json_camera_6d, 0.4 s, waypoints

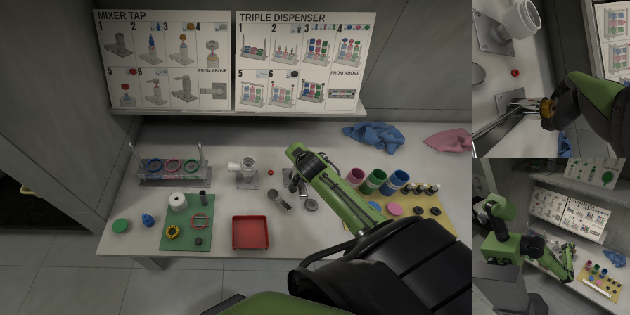R 237 15 826, 49 26 83, -50 -70 51, 29, tips 15 16 124, 15 77 125, 7 43 74, -10 40 66. Base. Head -25 53. Camera 787, 0 -60 -80
{"arm": {"position": [0.237, 0.015, 0.826], "rotation": [-0.712, 0.667, 0.219, -0.498, -0.700, 0.512], "gripper": 0.029, "thumb": [0.015, 0.016, 0.124], "index": [0.015, 0.077, 0.125], "middle": [0.007, 0.043, 0.074], "ring": [-0.010, 0.040, 0.066]}, "base": [0.000, 0.000, 0.000], "head": [-0.436, 0.924]}

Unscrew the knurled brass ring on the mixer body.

{"arm": {"position": [0.239, 0.014, 0.826], "rotation": [-0.938, -0.068, 0.340, 0.265, -0.773, 0.577], "gripper": 0.029, "thumb": [0.015, 0.016, 0.124], "index": [0.015, 0.077, 0.125], "middle": [0.007, 0.043, 0.074], "ring": [-0.010, 0.040, 0.066]}, "base": [0.000, 0.000, 0.000], "head": [-0.435, 0.924]}
